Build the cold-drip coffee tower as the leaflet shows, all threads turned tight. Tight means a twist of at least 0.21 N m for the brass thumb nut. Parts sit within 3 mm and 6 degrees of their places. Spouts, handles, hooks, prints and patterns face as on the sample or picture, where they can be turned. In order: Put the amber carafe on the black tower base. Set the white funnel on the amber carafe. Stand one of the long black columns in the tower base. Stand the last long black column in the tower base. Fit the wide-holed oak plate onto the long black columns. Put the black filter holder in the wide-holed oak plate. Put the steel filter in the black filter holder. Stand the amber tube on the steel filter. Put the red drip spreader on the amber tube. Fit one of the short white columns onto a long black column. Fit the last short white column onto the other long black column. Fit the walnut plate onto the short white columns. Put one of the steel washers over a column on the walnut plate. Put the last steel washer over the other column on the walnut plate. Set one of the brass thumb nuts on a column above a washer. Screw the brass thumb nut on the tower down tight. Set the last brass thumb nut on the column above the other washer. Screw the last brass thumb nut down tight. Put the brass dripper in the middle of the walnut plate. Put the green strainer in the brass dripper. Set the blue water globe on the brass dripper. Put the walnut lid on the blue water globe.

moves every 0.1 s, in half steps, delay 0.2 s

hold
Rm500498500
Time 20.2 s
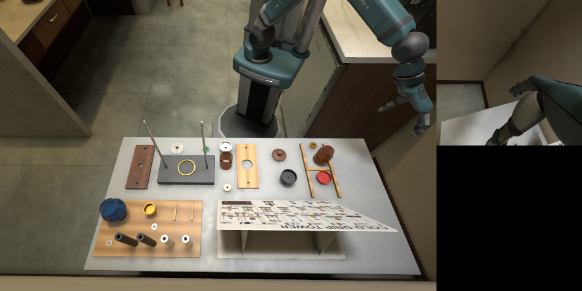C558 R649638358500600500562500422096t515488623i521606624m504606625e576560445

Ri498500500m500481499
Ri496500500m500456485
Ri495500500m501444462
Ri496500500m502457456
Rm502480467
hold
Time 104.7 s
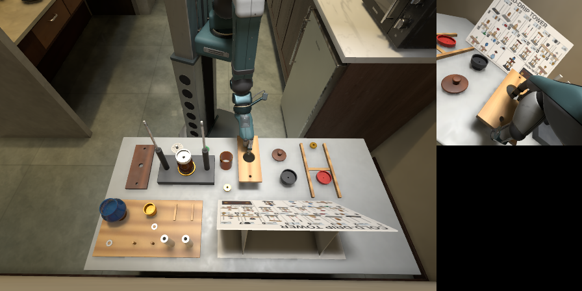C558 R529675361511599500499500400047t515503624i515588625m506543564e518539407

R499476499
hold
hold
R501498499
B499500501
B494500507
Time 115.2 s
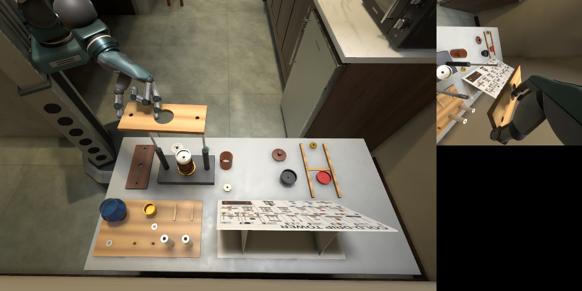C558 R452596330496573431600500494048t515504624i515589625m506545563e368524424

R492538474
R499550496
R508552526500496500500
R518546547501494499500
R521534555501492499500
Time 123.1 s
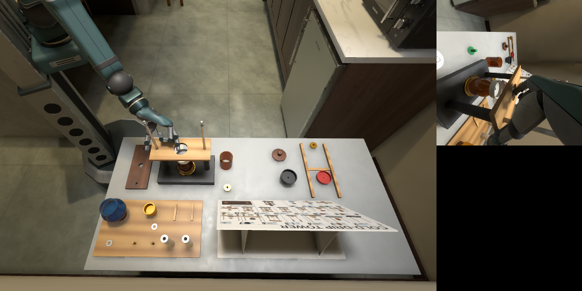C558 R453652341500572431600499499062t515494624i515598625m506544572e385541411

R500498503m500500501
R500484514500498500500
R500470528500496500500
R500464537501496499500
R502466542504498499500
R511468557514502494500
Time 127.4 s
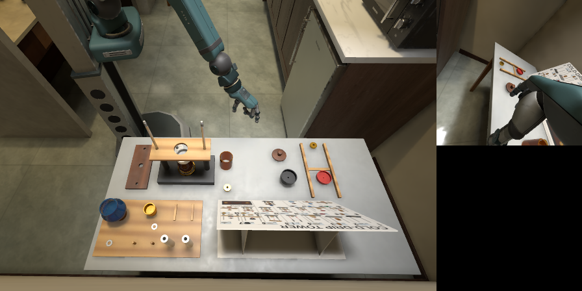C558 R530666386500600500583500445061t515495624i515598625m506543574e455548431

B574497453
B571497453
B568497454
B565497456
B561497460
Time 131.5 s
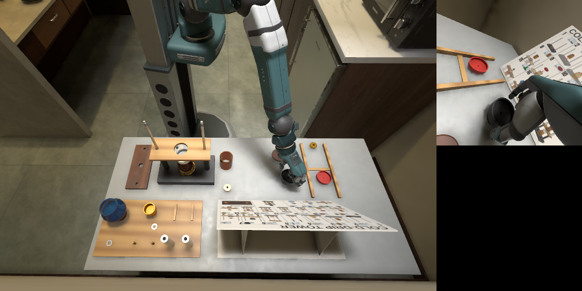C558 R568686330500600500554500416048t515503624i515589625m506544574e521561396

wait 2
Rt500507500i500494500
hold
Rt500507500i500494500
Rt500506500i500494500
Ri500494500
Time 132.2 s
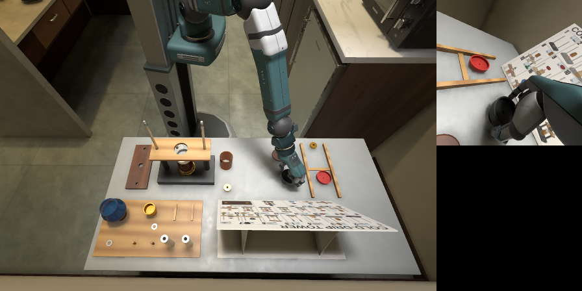C558 R568687330500600500554500416041t515508624i515585625m506544574e522563395

Rt500500501i500499500
Rt500505500i500495500m500500499
Rt501510500i501490500m500500497
Rt501514499i501487499
Ri501487499m500500497
Rt501514498i501486498m500500497
Rm500500497
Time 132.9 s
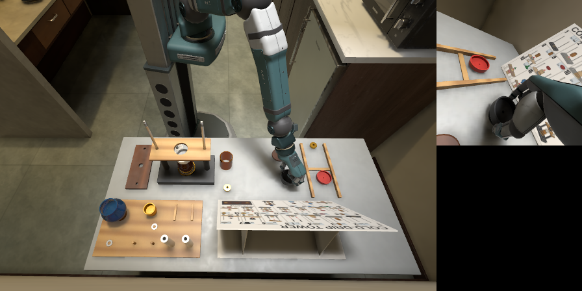C558 R568687330500600500554500416035t515512624i515581625m506544572e522563395

Rm500500497
Rm500500497
hold
R500490500500502500500t500514499m500500497
R499474499
R486460497500502500500m500500497
R468452493500506500500
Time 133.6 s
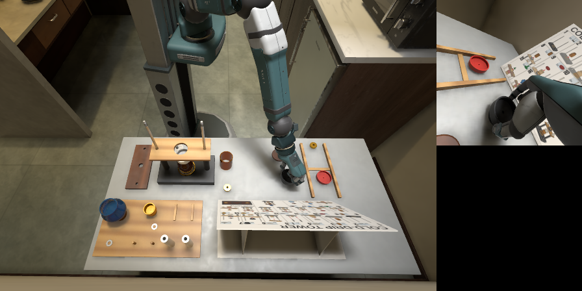C558 R568686330500600500553500415035t515511624i515580625m506544566e521562395

R445448487500510500500
R425444484501514501500m500501499
R410444479501516501500
R403444478501518501500
R403446478501518501500
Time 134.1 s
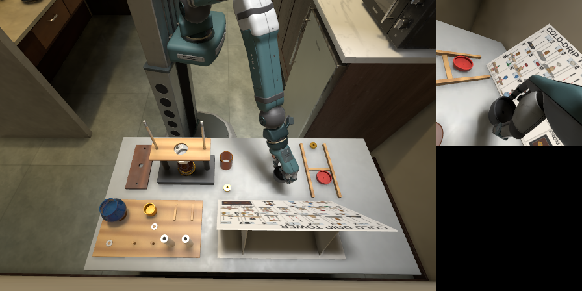C558 R555673327500600501546500411036t515511624i515580625m506544563e514552398

R401448476501518501500
R401450476501518501500
R400448475501520501500
R398448476504520501500
R400448475501518501500
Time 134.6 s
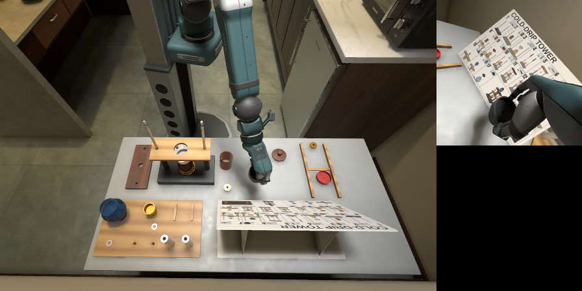C558 R530659321500600501531501405036t515511624i515580625m506545563e501541401

R401448476501518501500
R401448476501518501500
R400446481501520501500
R398448488501520501500
R397452503500520500500
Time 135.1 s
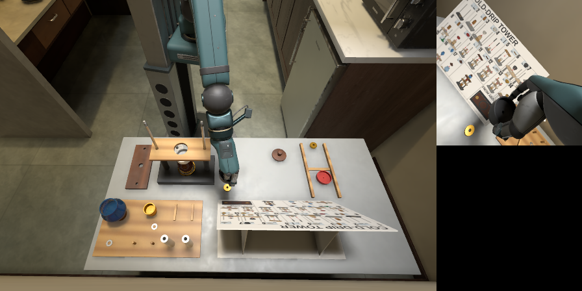C558 R505646315500600503515503401036t515511624i515580625m506545563e489533405

R398460519499518501500
R403470539499518501500
R415482556497516500500
R430494574496514501500
R444506588496512501500
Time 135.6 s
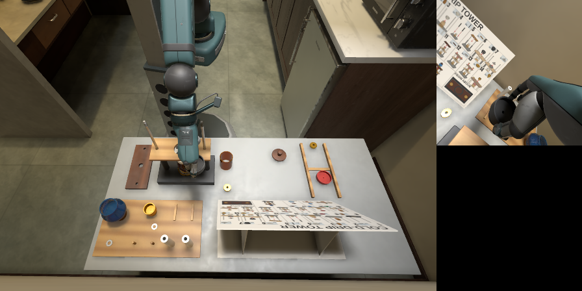C558 R481635319500600502498502400036t515511624i515580625m506545563e479526413

R457512584499510501500
R470512566500508500500
R481508541
R491504520
R497500506
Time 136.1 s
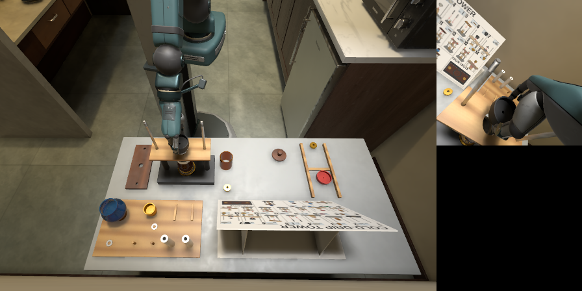C558 R469637338500600500488500401036t515511624i515580625m506545563e476519426

hold
hold
R499500499500500500500
hold
hold
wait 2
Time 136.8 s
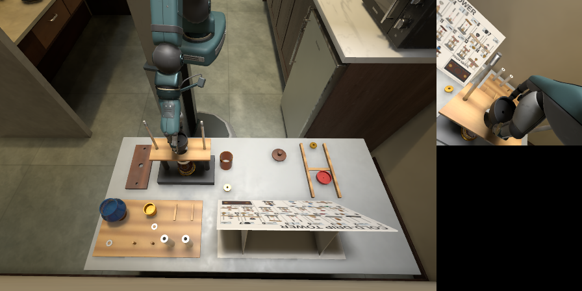C558 R469637339500600500488500401036t515511624i515580625m506545563e475519427

R501502501
R501508501
R501510501
R500510500
R500510500
R500512500
R500512500
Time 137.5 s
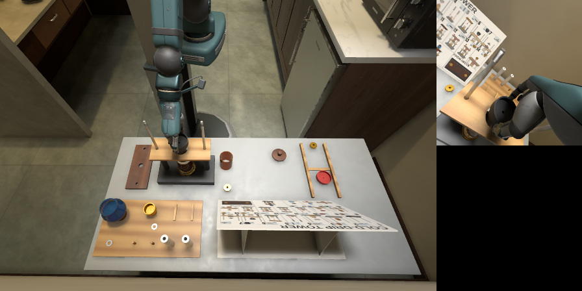C558 R469640340500600500488500401036t515511624i515580625m506545563e475519426

R500510500
R501508501
R501510501
R500510500
R500510500
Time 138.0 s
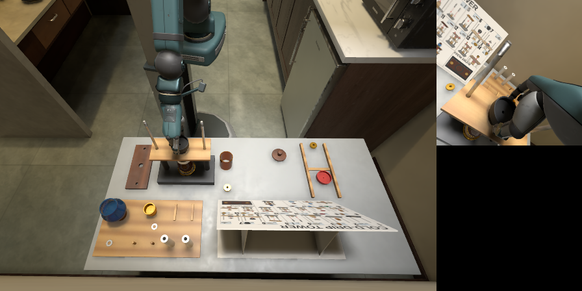C558 R469642340500600500488500401036t515511624i515580625m506545563e475521423

R500510500
R500510500
R500510500
R500510500
R500512500
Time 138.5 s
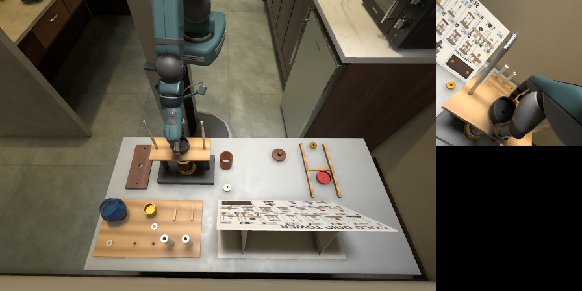C558 R469645340500600500488500401036t515511624i515580625m506545563e475522421

R500510500
R500506500
hold
hold
Rt501511499i501490499
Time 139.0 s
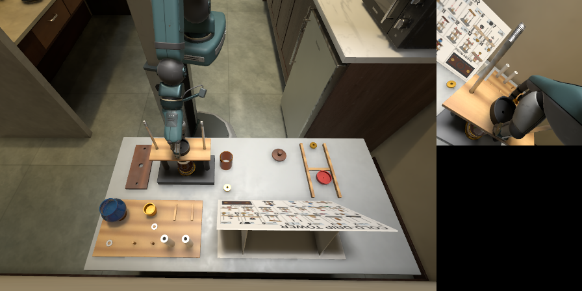C558 R469647340500600500488500401036t515511624i515580625m506545563e475523419

Rt500504500i500497500
Rt500499500i500501500
Rt500497500i500503500
Rt500495500i500505500
Rt500492500i500509500m500499505
Rt500494500i500507500m500498507
Rt500497500i500504500m500498508
Rm500500506
Rm500501505
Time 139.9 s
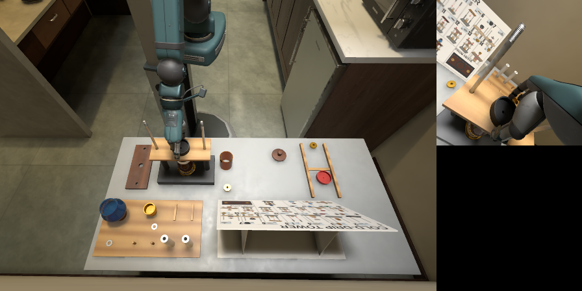C558 R469647340500600500488500401048t515504624i515589625m506543567e475523419

hold
hold
R500480500
R499462501
R498454513
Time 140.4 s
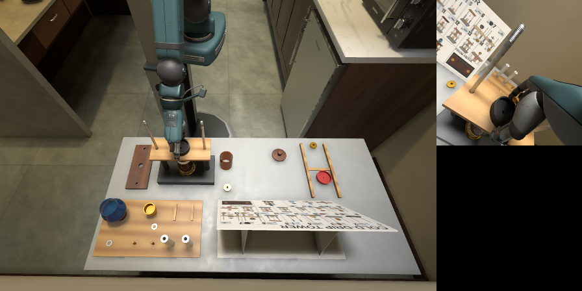C558 R469647340500600500488500401049t515503624i515590625m506544574e475523419

R495456527503502500500
R485458551504506499500
R477464570504508499500
R467484583503512500500
R457508582503514500500
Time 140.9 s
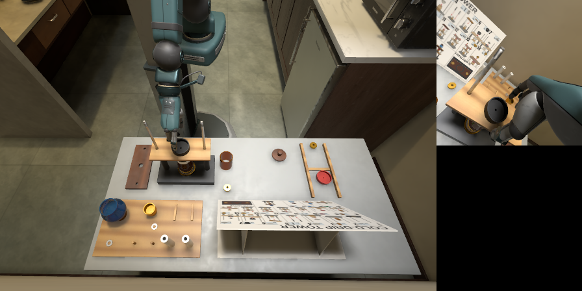C558 R467637345500600501486501401049t515503624i515590625m506544574e475517431

R445536573503518500500
R437556564503522500500
R430570552503522500500
R429578536500522500500
R436588523499518501500
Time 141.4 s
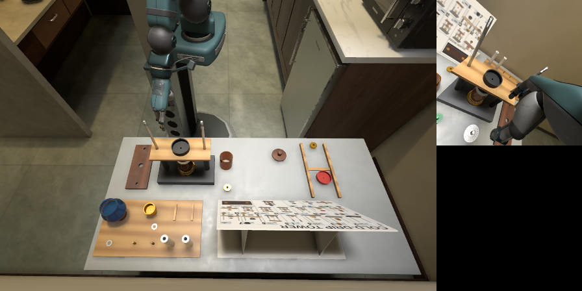C558 R455643366501600503470503405049t515503624i515590625m506544574e472515437

R449592514499514501500
R473588504499506501500
R499582499497498503500
R531578492497490503500
R552576488496484501500
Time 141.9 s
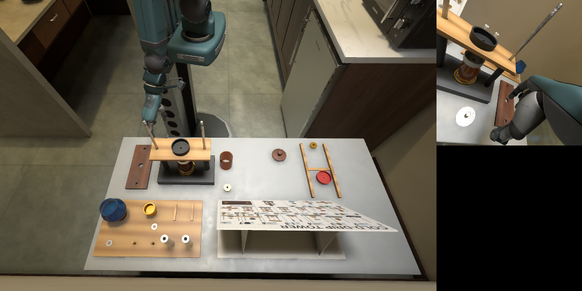C558 R443663370501600502459503409049t515503624i515590625m506544574e461525419

R554560486497484500500
R543540489499488501500
R526520495500492500500
hold
R504500499
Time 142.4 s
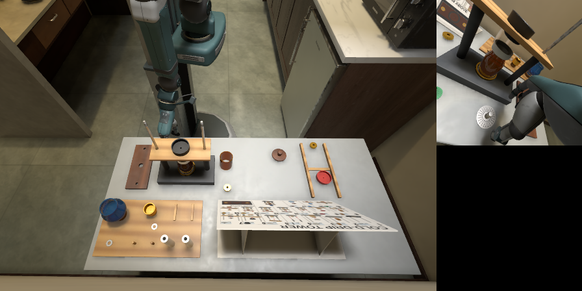C558 R453680367500600500469500405049t515503624i515590625m506544574e460539402

hold
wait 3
R500502500t500512500i500488500
R500504500
R500504500t500511500i500489500
R501504501t500510500i500488500
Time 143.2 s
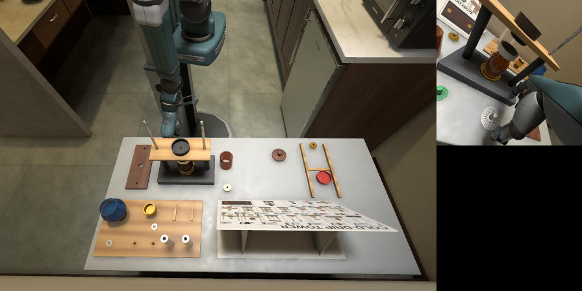C558 R455681367500600500471500404046t515505624i515588626m506544574e461540400

R501506501t500509500i500488500
R501506501t500509500i500488500
R501504499t500509500i500494500
R501504499t500502499i500496499
R500506500t501512497i502486496m500500498
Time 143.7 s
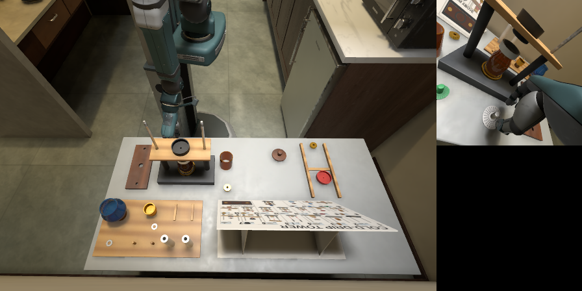C558 R455682367500600500471500404019t515522624i515568626m506544574e461541399

R500508500t500502499i500496499m500500501
R501516501t501512497i501489497m500500498
R503524500t500498502i499507502m500500501
R501532499t500503500i500498500m500500499
R500536500t500495502i499508502m500500502
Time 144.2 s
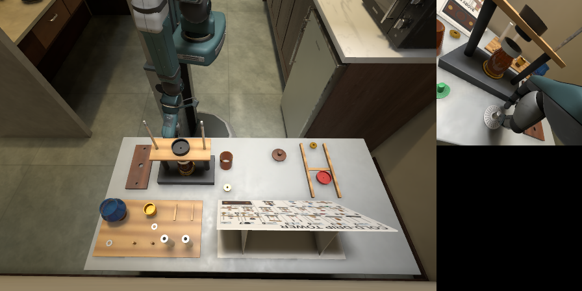C558 R455684367500600500471500404005t515531623i516558624m506544574e460543398

R500524500499500501500t500497501m500500501
hold
R501500501
R501500501500500500500
R500500500t500506500i500497500
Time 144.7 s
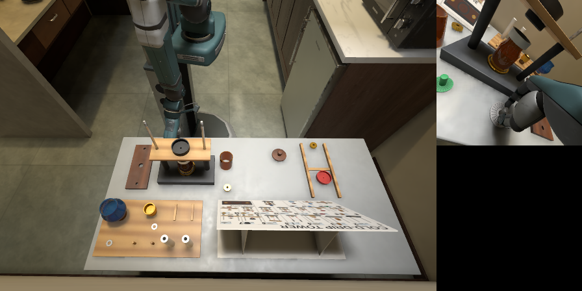C558 R455691367500600500471500404009t515529624i516563625m506544574e459550393

hold
Rt500506500i500496500
Rt500505500i500496500
Rt500505500i501496501
Rt500501500i500498500
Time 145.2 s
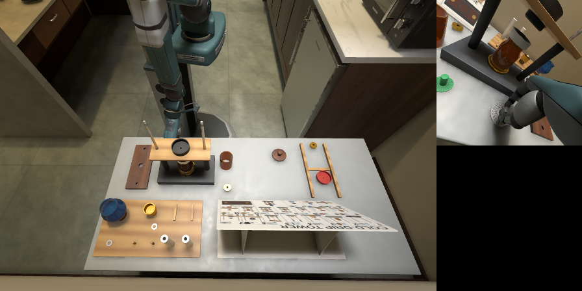C558 R455691367500600500471500404003t515534625i516561625m506544574e459550393

Rt500504498i500496498m500500499
Rt501508497i501492497m500500497
Rt501512496i502490496
Rm500500497
Ri502490496m500500497
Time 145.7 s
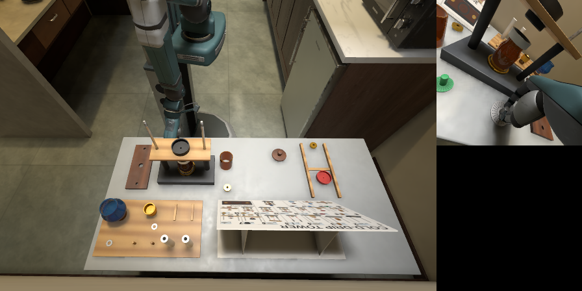C558 R455691367500600500471500404000t515536624i516559625m506544573e459550393

Rt501511496m500500497
Rm500500497
R500496500i501490497m500500497
R500478500
R500456503501500499500m500500497
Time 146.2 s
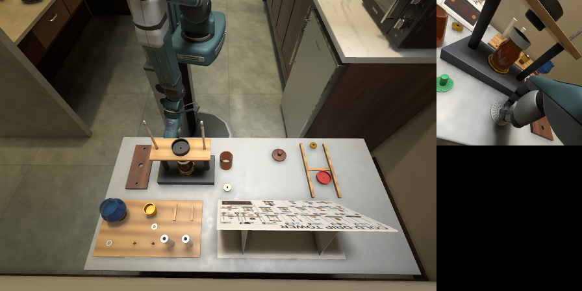C558 R455691367500600500471500404000t516537624i516559625m506544569e459550393

R497428508507502499500
R493408515511502497500
R493396513513502496500i502489496m500500497
R497392508510502496500
R503392494509500497500
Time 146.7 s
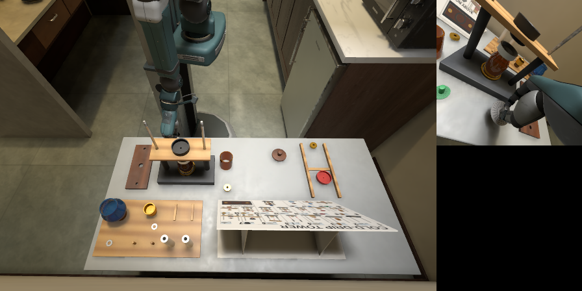C558 R455677369501600504470504405000t516537624i516559625m507544565e462536405

R510394479504496499500
R519400462500492500500
R526408449499488501500
R533422437496486501500
R538438427493486501500
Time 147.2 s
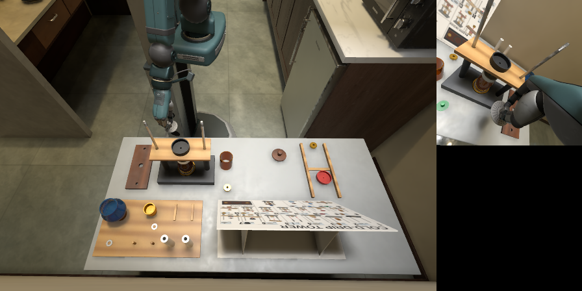C558 R456650366503600509472509404000t516537624i516559625m507544563e471518431

R542462420490486501500
R543482416487486501500
R536498428490490501500
R527504448494492500500
R516504473
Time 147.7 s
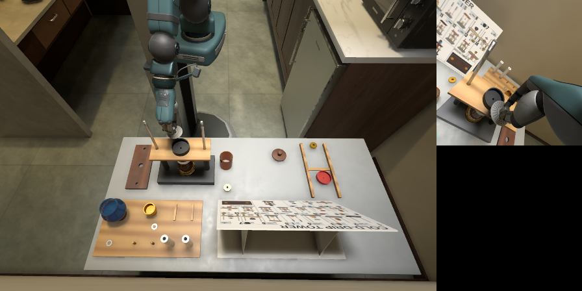C558 R465636347500600502485502401000t516537624i516559625m507544563e475517433

hold
hold
hold
hold
hold
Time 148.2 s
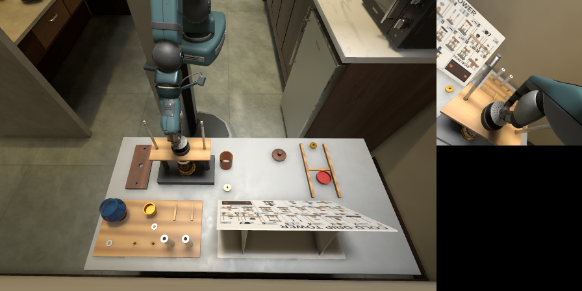C558 R469636340500600500488500401000t516537624i516559625m507544563e476518428

hold
R500502500
R500506500499498501500
R500510500
R500512500500496503500
R500512500
R500510500500498503500
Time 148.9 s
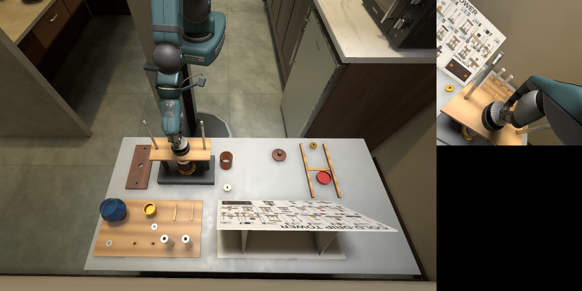C558 R469638340499600499489499401000t516537624i516559625m507544563e475519427

R501510501
R501512501500498500500
R500512500
R500512500
R500512500500500500500
